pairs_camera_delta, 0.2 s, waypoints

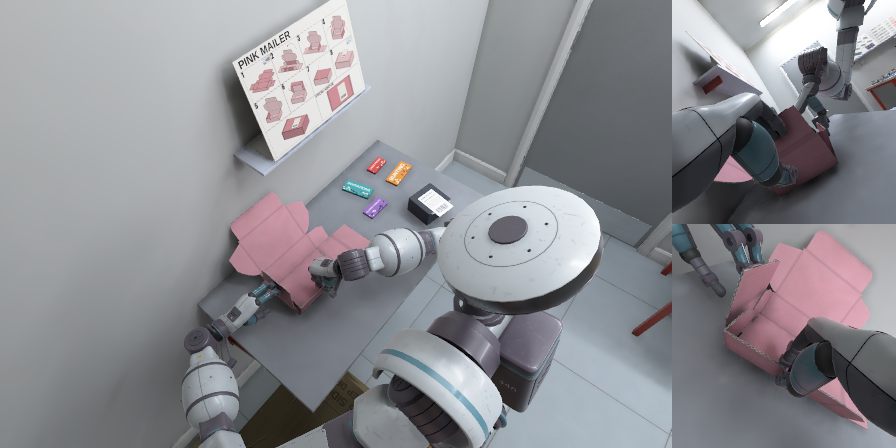R -39 212 1470, 5 61 79, -77 -48 42, 0, tips 22 47 152, 30 65 154, 7 65 153. L -214 254 1396, 56 -10 82, -39 84 37, 60, tips 21 -18 153, 30 -98 154, 6 -98 155. Base. Camera 2212, -5 -59 -81

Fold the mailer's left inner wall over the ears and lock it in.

R: position x=+1 y=+0 z=+0 rotation rx=-0.2 ry=+0.1 rz=-0.2 thumb thumb_x=+1 thumb_y=+30 thumb_z=-14 index index_x=-1 index_y=-17 index_z=-8 middle middle_x=+0 middle_y=-4 middle_z=-2 | L: position x=+1 y=+0 z=-1 grip=+1 thumb thumb_x=+0 thumb_y=+0 thumb_z=+0 index index_x=-1 index_y=-1 index_z=+0 middle middle_x=+0 middle_y=-1 middle_z=+0
